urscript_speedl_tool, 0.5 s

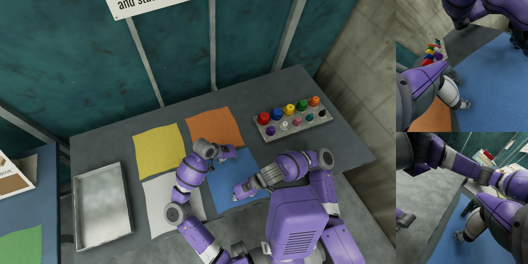R 121 974 181, 0 100 1, -95 0 -30, 28, tips 14 18 124, 15 77 126, 6 44 74, -10 40 66. L 69 974 355, 0 100 1, -95 0 -30, 28, tips 15 -17 124, 15 -75 125, 6 -43 74, -10 -40 66. Base. Camera 989, -7 88 47, 100 8 0

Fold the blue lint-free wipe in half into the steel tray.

speedl(in_tool([0.000, 0.000, 0.000, 0.00, 0.00, 0.00]), a=5) # right
rq_move(174) # right
set_thumb([0.002, -0.003, -0.002]) # right
set_index([0.000, -0.002, -0.002]) # right
set_middle([0.000, 0.000, 0.000]) # right
set_ring([0.000, 0.000, 0.000]) # right
speedl(in_tool([0.000, 0.000, 0.000, 0.00, 0.00, 0.00]), a=5) # left
rq_move(176) # left
set_thumb([0.000, 0.000, 0.000]) # left
set_index([0.000, -0.004, -0.001]) # left
set_middle([0.000, 0.000, 0.000]) # left
set_ring([0.000, 0.000, 0.000]) # left
set_base([0.000, 0.000, 0.000])
